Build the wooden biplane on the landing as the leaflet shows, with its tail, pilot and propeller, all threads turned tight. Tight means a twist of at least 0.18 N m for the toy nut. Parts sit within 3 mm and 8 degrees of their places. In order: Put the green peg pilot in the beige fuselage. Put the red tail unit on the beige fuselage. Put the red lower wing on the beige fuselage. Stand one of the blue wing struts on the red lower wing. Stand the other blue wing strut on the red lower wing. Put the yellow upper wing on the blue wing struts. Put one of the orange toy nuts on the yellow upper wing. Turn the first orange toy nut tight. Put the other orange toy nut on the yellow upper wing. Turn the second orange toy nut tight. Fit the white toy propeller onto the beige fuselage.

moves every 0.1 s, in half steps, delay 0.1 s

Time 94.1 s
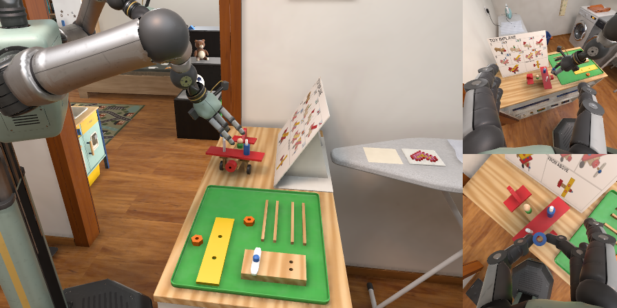C528 R490614521544584532557501418016t500482644i523578645m500516646r477577645e465526427 L446550567578548460452506413126t500576645i523426647m500426647r477426647e345556636

R473508530497488503500
R485506514499492501500
hold
hold
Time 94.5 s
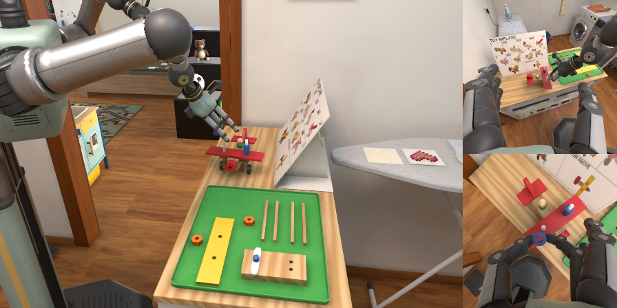C528 R485616527540585533564500423016t500482644i523578645m500516646r477577645e466526434 L446550567578548460452506413126t500576645i523426647m500426647r477426647e345556636

hold
R499498499
hold
R507500502499500499500
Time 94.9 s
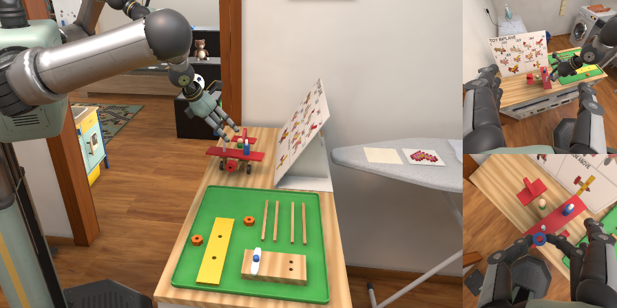C528 R486616526540585533564500423016t500482644i523578645m500516646r477577645e466526434 L446549566578548460452506413126t500576645i523426647m500426647r477426647e345556636

R521502508496500496500
R526506511495500494500
R524508508496500496500
R513508502e499500517
